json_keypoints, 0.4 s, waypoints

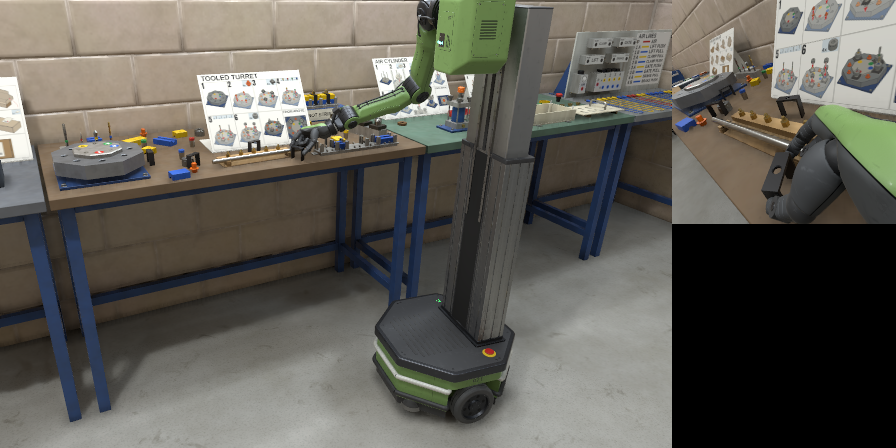R 480 -359 897, 65 44 -62, 58 -81 3, 26, tips 13 19 124, 15 75 125, 6 45 63, -11 43 56. Base. Camera 1024 1499 1472, -32 -85 -41, -94 34 3
{"arm": {"points": [401.9, -412.1, 971.9, 466.2, -340.6, 896.4, 493.0, -378.3, 897.8], "thumb": [12.8, 18.8, 124.1], "index": [14.8, 75.4, 125.1], "middle": [6.4, 45.0, 62.5], "ring": [-10.7, 43.5, 55.9]}, "base": [0.0, 0.0, 0.000]}

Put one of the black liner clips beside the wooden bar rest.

{"arm": {"points": [401.7, -412.4, 968.9, 470.1, -347.1, 893.5, 488.4, -372.7, 894.4], "thumb": [15.2, 45.7, 117.1], "index": [18.9, 47.3, 117.8], "middle": [6.4, 45.0, 62.4]}}
